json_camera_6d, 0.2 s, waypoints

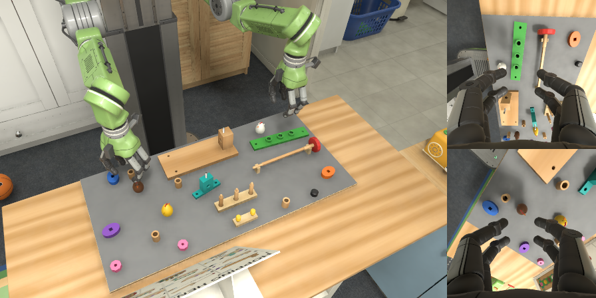R -256 55 937, -2 66 75, 93 30 -23, 43, tips 18 -30 147, 18 30 147, -18 30 147, -18 -30 147. L 183 -132 1035, -2 66 75, 44 68 -59, 50, tips 18 33 147, 18 -33 147, -18 -33 147, -18 33 147. Base. Camera 869, 2 -66 -75
{"right": {"position": [-0.256, 0.055, 0.937], "rotation": [0.376, -0.686, 0.622, 0.926, 0.295, -0.234], "gripper": 0.043, "thumb": [0.018, -0.030, 0.147], "index": [0.018, 0.030, 0.147], "middle": [-0.018, 0.030, 0.147], "ring": [-0.018, -0.030, 0.147]}, "left": {"position": [0.183, -0.132, 1.035], "rotation": [0.899, -0.316, 0.302, 0.437, 0.682, -0.587], "gripper": 0.050, "thumb": [0.018, 0.033, 0.147], "index": [0.018, -0.033, 0.147], "middle": [-0.018, -0.033, 0.147], "ring": [-0.018, 0.033, 0.147]}, "base": [0.000, 0.000, 0.000]}

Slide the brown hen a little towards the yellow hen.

{"right": {"position": [-0.256, 0.073, 0.958], "rotation": [0.376, -0.687, 0.622, 0.926, 0.295, -0.234], "gripper": 0.043, "thumb": [0.018, -0.030, 0.146], "index": [0.018, 0.030, 0.147], "middle": [-0.018, 0.030, 0.147], "ring": [-0.018, -0.030, 0.147]}, "left": {"position": [0.183, -0.132, 1.035], "rotation": [0.900, -0.316, 0.302, 0.436, 0.682, -0.587], "gripper": 0.050, "thumb": [0.018, 0.033, 0.147], "index": [0.018, -0.033, 0.147], "middle": [-0.018, -0.033, 0.147], "ring": [-0.018, 0.033, 0.147]}, "base": [0.000, 0.000, 0.000]}
